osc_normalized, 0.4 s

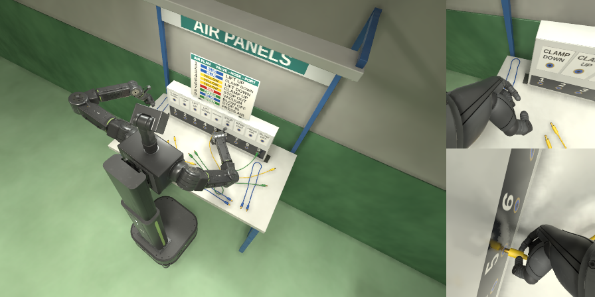R 575 5 869, 39 84 -37, 6 -43 -90, 3, tips 13 28 91, 15 49 93, 6 38 53, -9 37 46, -18 35 42. L 405 372 1052, 10 -61 -78, -64 -64 42, 14, tips 14 -21 90, 14 -58 92, 5 -37 62, -8 -34 55, -18 -33 50. Base. Camera -328 -570 2212, 52 27 -81, 58 -81 10

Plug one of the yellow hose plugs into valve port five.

[0.029, 0.001, 0.008, 0.000, 0.000, 0.000, 1.00, 0.000, 0.000, 0.000, 0.000, 0.000, 0.000, 0.000, 0.000, 0.000, 0.000, 0.000, 0.000, 0.000, 0.000, 0.000, 0.000, 0.000, 0.000, 0.000, 0.000, 0.000, 0.65, 0.000, 0.000, 0.000, 0.000, 0.000, 0.000, 0.000, 0.000, 0.000, 0.000, 0.000, 0.000, 0.000, 0.000, 0.000, 0.000, 0.000, 0.000]
